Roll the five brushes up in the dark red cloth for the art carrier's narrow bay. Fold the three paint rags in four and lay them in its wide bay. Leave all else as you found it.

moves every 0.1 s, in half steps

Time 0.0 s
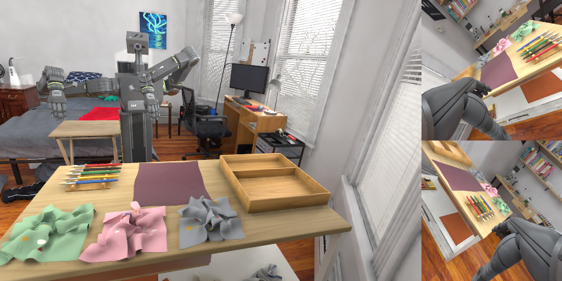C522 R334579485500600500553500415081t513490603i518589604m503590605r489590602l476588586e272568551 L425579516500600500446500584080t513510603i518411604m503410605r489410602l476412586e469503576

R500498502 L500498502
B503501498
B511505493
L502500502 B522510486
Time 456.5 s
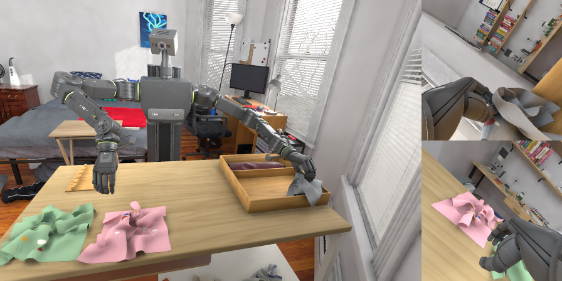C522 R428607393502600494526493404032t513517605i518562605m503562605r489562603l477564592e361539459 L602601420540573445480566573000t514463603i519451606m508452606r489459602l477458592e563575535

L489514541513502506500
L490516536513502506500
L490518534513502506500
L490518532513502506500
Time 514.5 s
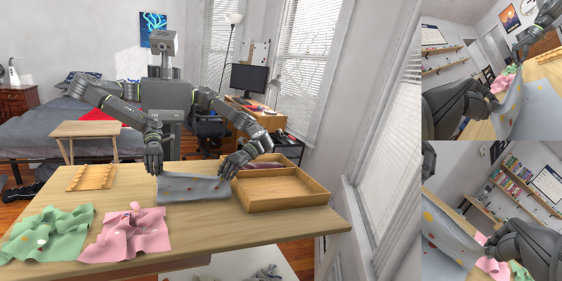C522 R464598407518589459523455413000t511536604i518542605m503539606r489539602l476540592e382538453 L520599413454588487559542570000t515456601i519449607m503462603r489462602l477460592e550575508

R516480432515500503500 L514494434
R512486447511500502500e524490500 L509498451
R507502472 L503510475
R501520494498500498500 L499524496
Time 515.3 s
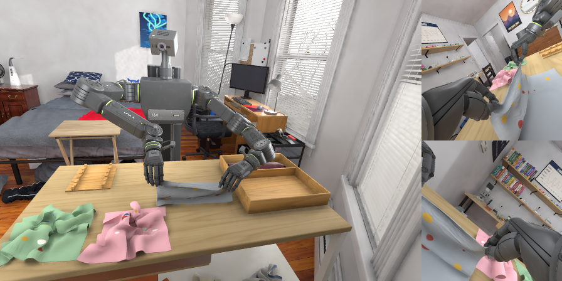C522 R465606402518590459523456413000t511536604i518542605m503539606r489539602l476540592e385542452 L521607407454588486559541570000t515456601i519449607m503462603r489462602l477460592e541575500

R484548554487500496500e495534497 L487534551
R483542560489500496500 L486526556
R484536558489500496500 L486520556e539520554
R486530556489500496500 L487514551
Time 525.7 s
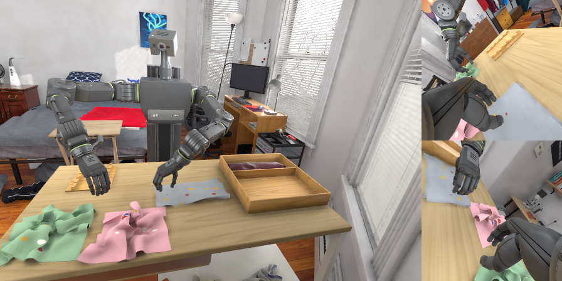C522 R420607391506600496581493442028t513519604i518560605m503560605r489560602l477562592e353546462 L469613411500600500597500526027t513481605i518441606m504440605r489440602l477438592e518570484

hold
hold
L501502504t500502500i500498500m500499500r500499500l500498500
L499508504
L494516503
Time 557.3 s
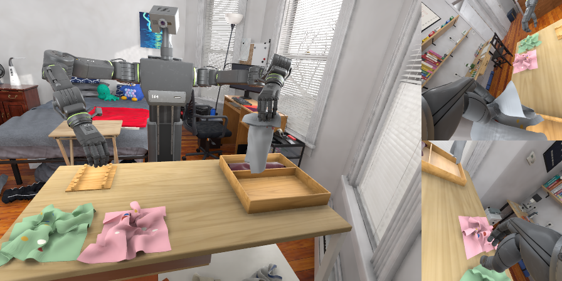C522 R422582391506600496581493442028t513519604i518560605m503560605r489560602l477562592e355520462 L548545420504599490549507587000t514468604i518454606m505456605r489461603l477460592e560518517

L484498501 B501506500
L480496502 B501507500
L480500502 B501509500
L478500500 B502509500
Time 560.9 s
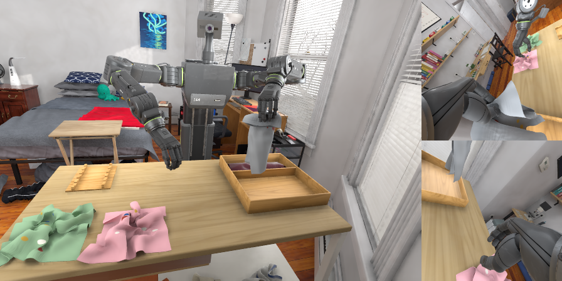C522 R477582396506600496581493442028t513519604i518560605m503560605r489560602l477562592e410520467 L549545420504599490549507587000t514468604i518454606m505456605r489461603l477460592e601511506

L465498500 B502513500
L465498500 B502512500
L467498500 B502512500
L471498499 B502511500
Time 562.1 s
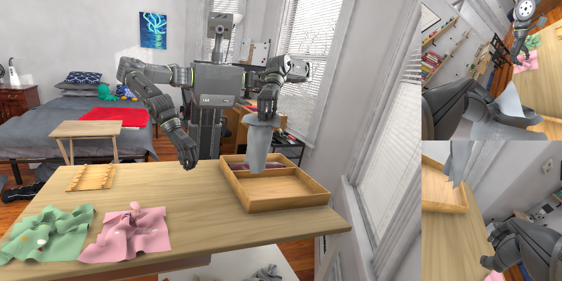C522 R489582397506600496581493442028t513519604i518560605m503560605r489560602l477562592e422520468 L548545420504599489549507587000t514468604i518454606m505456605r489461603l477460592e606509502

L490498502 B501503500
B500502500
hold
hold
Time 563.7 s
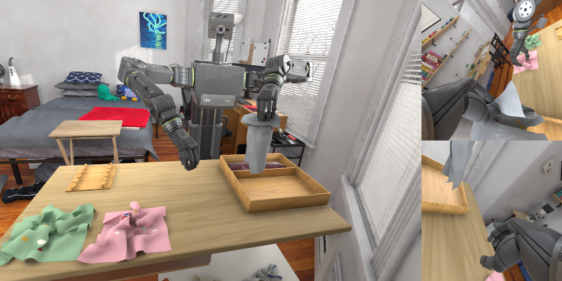C522 R489582398506600496581493442028t513519604i518560605m503560605r489560602l477562592e423520468 L547545420504599489549507587000t514468604i518454606m505456605r489461603l477460592e606509502

hold
hold
hold
hold
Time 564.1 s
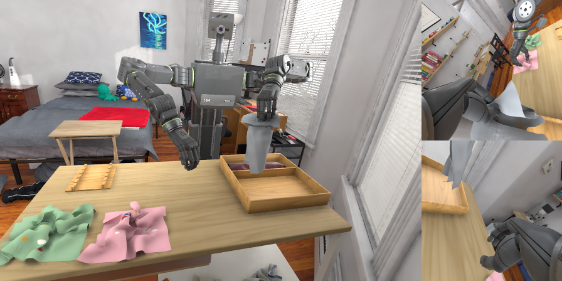C522 R489582398506600496581493442028t513519604i518560605m503560605r489560602l477562592e423520468 L547545420504599489549507587000t514468604i518454606m505456605r489461603l477460592e606509502

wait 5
L503500504500504500500
L503504504500508500500
L505508503500516500500
L505512503500522498500
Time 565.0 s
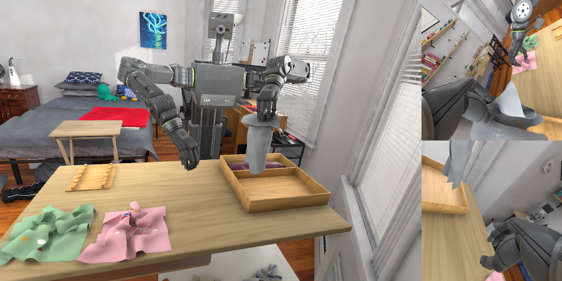C522 R489582398506600496581493442028t513519604i518560605m503560605r489560602l477562592e423520468 L548545420504599489553507585000t514468604i518454606m505456605r489461603l477460592e607510502

L507516503500530498500
L507522505499536496500
L509524504499542496500
L509528504499546496500
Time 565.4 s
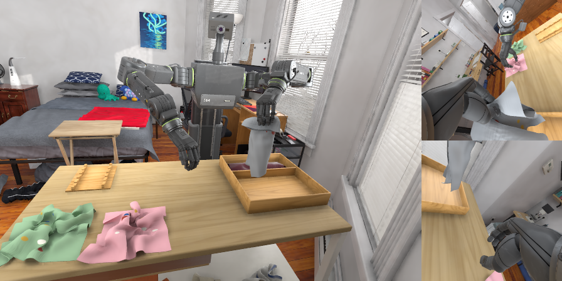C522 R490582398506600496581493442028t513519604i518560605m503560605r489560602l477562592e423520468 L549549420504599489568506573000t514468604i517454606m505456605r489461603l477460592e608514501

L509528504500548498500
L509530502500548498500
L507528503500546498500
L507528503499544496500
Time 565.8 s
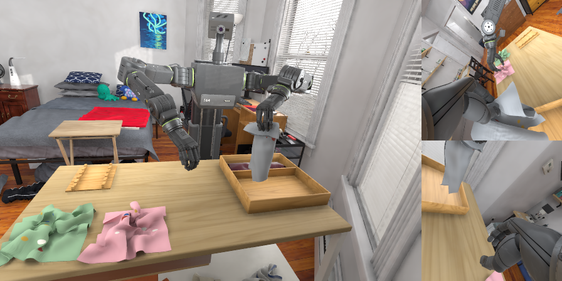C522 R490582398506600496581493442028t513519604i518560605m503560605r489560602l477562592e423520468 L550554420502599488585505553000t514468604i517454606m505456605r489461602l477460592e607521500

L505528503499540496500
L505526503499538496500e479520484
L505526503499538496500e477518484
L505526503499540496500e472514481
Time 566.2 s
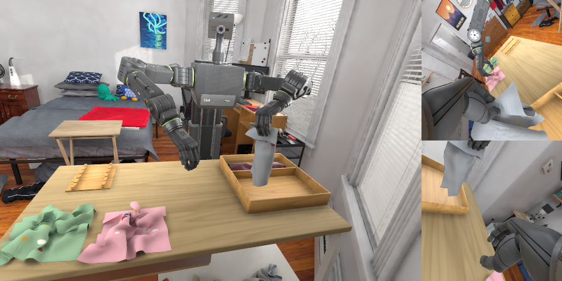C522 R490582398506600496581493442028t513519604i518560605m503560605r489560602l477562592e423520468 L550558420501599487595503532000t514468604i517454606m505456605r489461602l477460592e605525497

L503528504500540498500
L503528504500540498500
L503530504500540498500
Re506502497 L503530504499538496500e461504479
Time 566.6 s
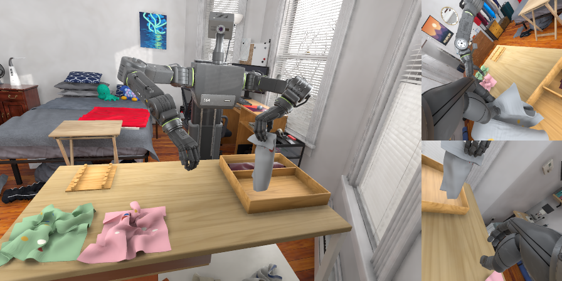C522 R490582398506600496581493442028t513519604i518560605m503560605r489560602l477562592e423520468 L551563420499599487600502510000t515467604i517454606m505456605r489461602l477460592e600528495

L502528502499536496500e460494481
L502526502499532496500e462492483
Re504504497 L503524504500526498500e466496484
L503524504500520498500e472502489
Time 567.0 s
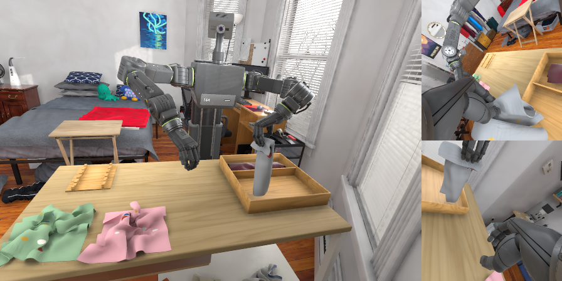C522 R489582398506600496581493442028t513519604i518560605m503560605r489560602l477562592e423519468 L551568420498599487600500490000t515467604i517454606m505456605r489461602l477460592e595527492

L505524505500514498500e480504493
L505518505e486502492
L507516507e495504497
L508516509e502508502
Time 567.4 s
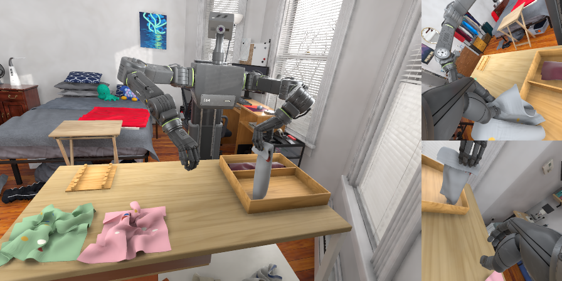C522 R489582398506600496581493442028t513519604i518560605m503560605r489560602l477562592e423520468 L552572420498599487599500484000t515467604i517454606m505456605r489462602l477460592e593527491

L510516512e509510502
L513516514500498500500e513508502
L515514516502498502500
L515514516502498502500
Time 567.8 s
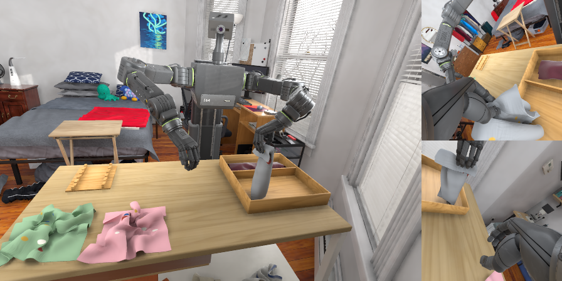C522 R489582398506600496581493442028t513519604i518560605m503560605r489560602l477562592e423520468 L553574421498599487599500485000t515467604i517454606m505456605r489462602l477460592e596528492

L515512516502496500500
L515512517504496499500
L518512519504492499500
L520510521504490499500
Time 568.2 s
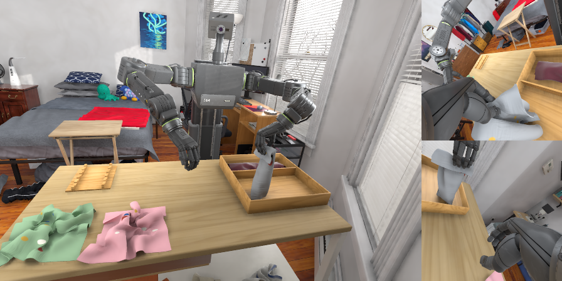C522 R489582398506600496581493442028t513519604i518560605m503560605r489560602l477562592e423520468 L556577424499599489599500487000t515467604i517454606m505456605r489462602l477460592e599529494

L522510520504486499500
L524508522506486501500
L524510522506486501500
L526508520506486501500
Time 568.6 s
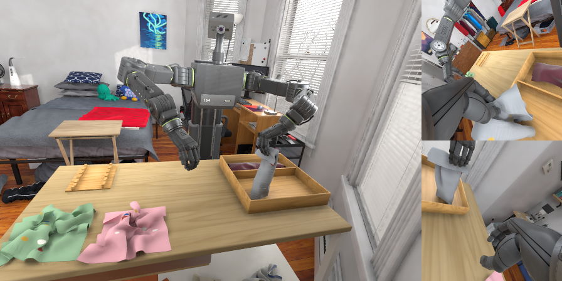C522 R490582398506600496581493442028t513519604i518560605m503560605r489560602l477562592e423520468 L560579427499600492600500495000t515467604i518454606m505456605r489462602l477460592e604530497

L528510517504486499500
L530510517504486499500
L534510516504484499500
L535510516506484501500
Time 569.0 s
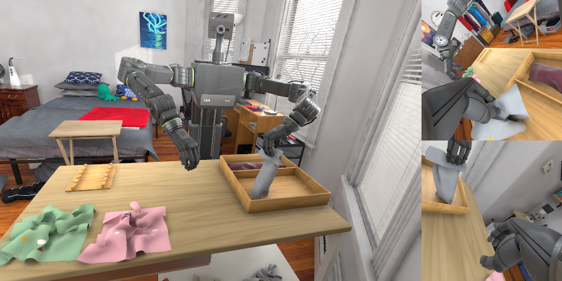C522 R490582398506600496581493442028t513519604i518560605m503560605r489560602l477562592e423520468 L564580429500600494600500503000t515467604i518454606m505456605r489462602l477460592e609530501

L538510517506484501500e521498516
L536508518504484501500
L535506516504486499500
L529506513504488499500
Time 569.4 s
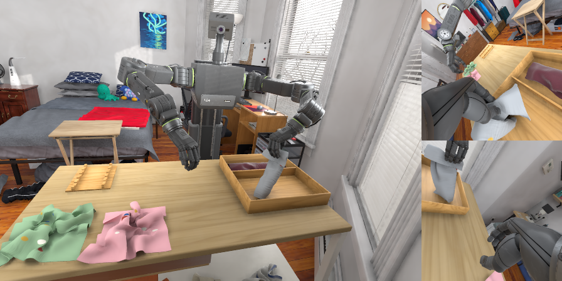C522 R490582398506600496581493442028t513519604i518560605m503560605r489560602l477562592e423521468 L570582432500600497599500512000t515467604i518454606m505456605r489462602l477460592e613530504

L524504510502490500500
L516504507
hold
hold
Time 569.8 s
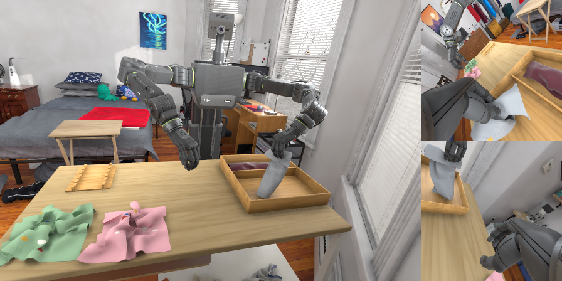C522 R490582398506600496581493442028t513519604i518560605m503560605r489560602l477562592e423521468 L573583433500600498599500517000t515467604i518454606m505456605r489462602l477460592e615530506

L501498504
hold
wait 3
L499498508
L497496515
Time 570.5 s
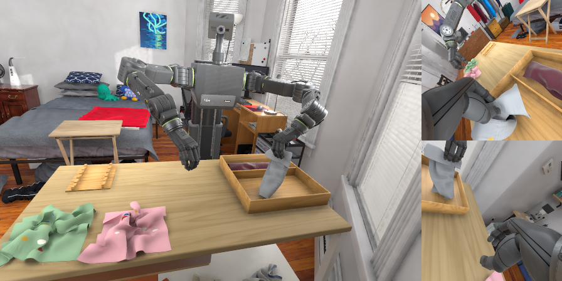C522 R490582398506600496581493442028t513519604i518560605m503560605r489560602l477562592e423520468 L573583433501600498599500517000t515467604i518454606m505456605r489462602l477460592e616530506

L495496525
L492496532
L492496536
L492494536
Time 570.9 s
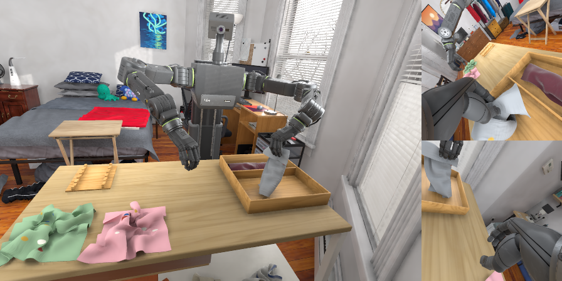C522 R490582398506600496581493442028t513519604i518560605m503560605r489560602l477562592e423520468 L572583437501600498599500517000t515467604i518454606m505456605r489462602l477460592e619530509

L493494538
L491496540
L490496543e518492519
L492496542
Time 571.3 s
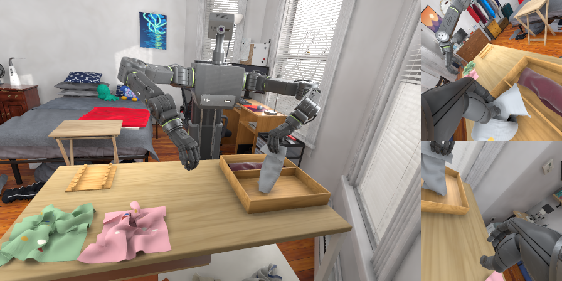C522 R490582398506600496581493442028t513519604i518560605m503560605r489560602l477562592e423521468 L571582443501600498599500517000t515467604i518454606m505456605r489462602l477460592e622529513

L493496538
L494496534
L495496527
L495498519
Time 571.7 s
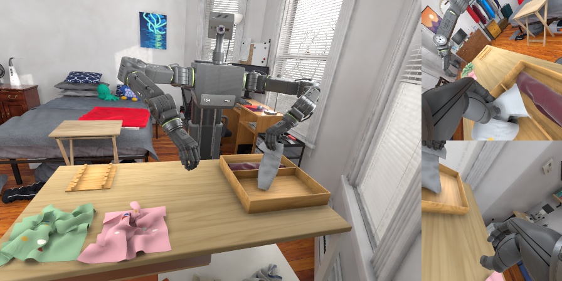C522 R490582398506600496581493442028t513519604i518560605m503560605r489560602l477562592e423520468 L570581448501600498599500517000t515467604i518454606m505456605r489462602l477460592e625528517

L498498513
L499498506
hold
hold
L498496502
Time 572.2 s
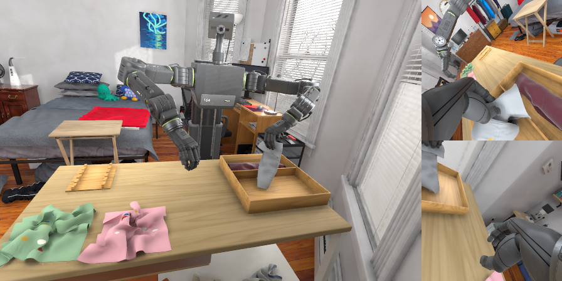C522 R490582398506600496581493442028t513519604i518560605m503560605r489560602l477562592e423520468 L570581450501600498599500517000t515467604i518454606m505456605r489462602l477460592e625528518

R496498503 L498488500
R490498502 L497476496
R482498501498500498500 L496458489500502500500
R472500501 L495442483498504500500
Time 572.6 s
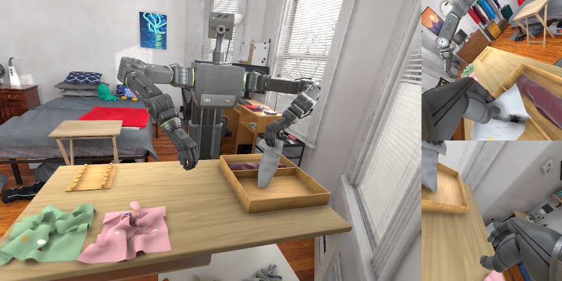C522 R488582397506600496581493442028t513519604i518560605m503560605r489560602l477562592e422521468 L569577448500600498599500516000t515467604i518454606m505456605r489462602l477460592e625527517

R464500501497500496500 L492434479e484474481
R458500502497500496500 L488432478496506501500e482470479
R453500501497500496500 L477436476498506500500
R453500501497500496500 L464442472496508499500
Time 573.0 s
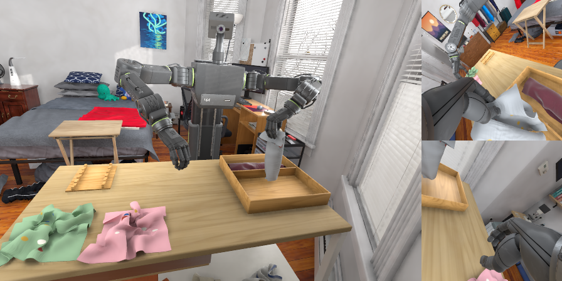C522 R481582397508600494581490442028t513519604i518560605m503560605r489560602l477562592e418522471 L567566444500600496599500513000t515467604i518454606m505456605r489462602l477460592e622522514

R453500501497500496500 L445446467496508499500
R453502501497500496500 L430450462496510499500
R455500500497498496500 L418458462496510499500
R453502501497498494500 L410470466496510501500e432484441
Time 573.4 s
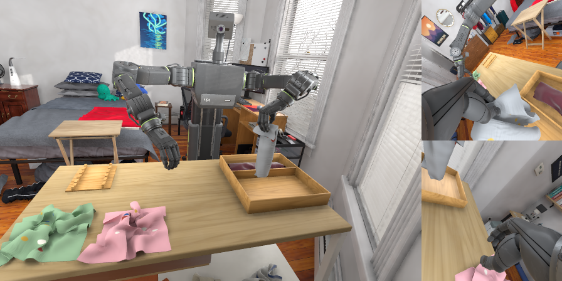C522 R474583397510599493581488443028t513519604i518560605m503560605r489560602l477562592e413525474 L556559438501600495600500507000t515467604i518454606m505456605r489462602l477460592e615519506

R453500501495498495500 L405482471494512501500e434488449
R451500501495498495500 L402492474494512503500e432496452
R450500503495498495500 L398498476493514503500e428502450
R450502503497498494500 L398502476493512505500e426508453
